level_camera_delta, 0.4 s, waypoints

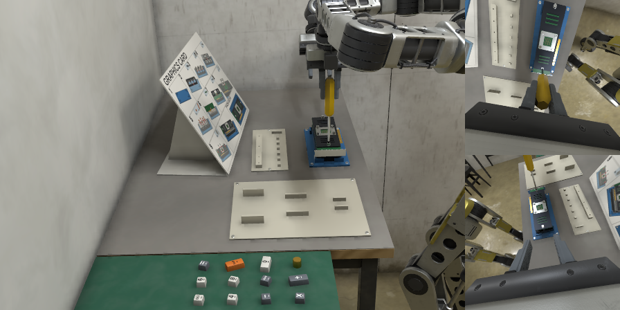R 217 568 1577, -3 71 -71, -100 0 4, 44. L 205 528 1317, 0 100 1, 100 0 -9, 22. Base. Camera 722, -3 46 89, 100 7 0

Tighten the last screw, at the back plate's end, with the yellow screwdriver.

R500500500 L500500500500528500479 B500500500
